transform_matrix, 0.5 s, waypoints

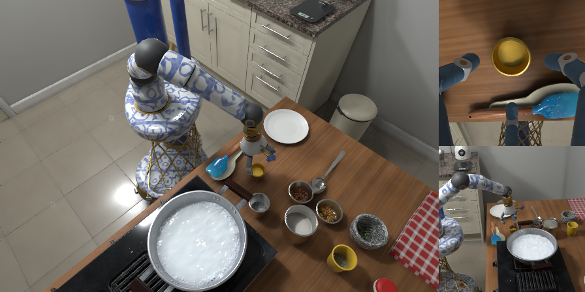R 360 435 98, 4 13 -99, 14 -98 -13, 85, tips 0 -51 147, 44 25 146, -44 25 147. Camera 902 328 965, -58 -3 -82, -2 100 -2
matrix: 0.989 0.140 0.038 0.360 0.134 -0.982 0.133 0.435 0.056 -0.126 -0.990 0.098; gripper: 0.085; thumb: 0.000 -0.051 0.147; index: 0.044 0.025 0.146; middle: -0.044 0.025 0.147

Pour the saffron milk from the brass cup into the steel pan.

matrix: 0.989 0.139 0.041 0.365 0.132 -0.982 0.134 0.436 0.058 -0.127 -0.990 0.097; gripper: 0.086; thumb: 0.000 -0.050 0.146; middle: -0.043 0.025 0.146
